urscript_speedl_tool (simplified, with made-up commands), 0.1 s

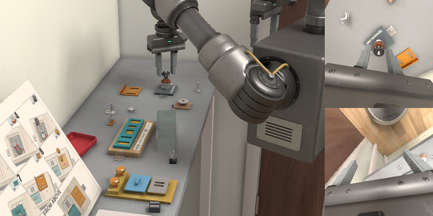R 302 511 1556, 0 100 0, -61 0 -79, 110. L 8 633 1602, 0 100 0, -92 0 -39, 36. Base. Camera 1562, 0 43 90, 100 1 0

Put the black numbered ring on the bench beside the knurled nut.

right: speedl(in_tool([0.000, 0.000, 0.000, 0.00, 0.00, 0.00]), a=5)
right: rq_move(0)
left: speedl(in_tool([0.000, 0.000, 0.000, 0.00, 0.00, 0.00]), a=5)
left: rq_move(254)
set_base([0.000, 0.000, 0.00])
